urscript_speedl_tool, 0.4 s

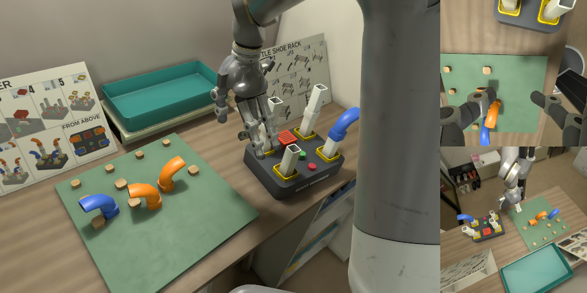R 66 440 549, -4 100 -3, 62 0 -78, 53, tips 0 -39 175, 30 119 162, 0 37 178, -30 124 157. Camera 706, 5 69 73, 100 -8 0

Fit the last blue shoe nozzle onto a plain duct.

speedl(in_tool([-0.215, -0.079, 0.074, -0.02, -0.06, -0.09]), a=5)
rq_move(166)
set_thumb([0.000, 0.000, 0.000])
set_index([0.000, -0.001, 0.000])
set_middle([0.000, 0.000, 0.000])
set_ring([0.000, 0.000, 0.000])
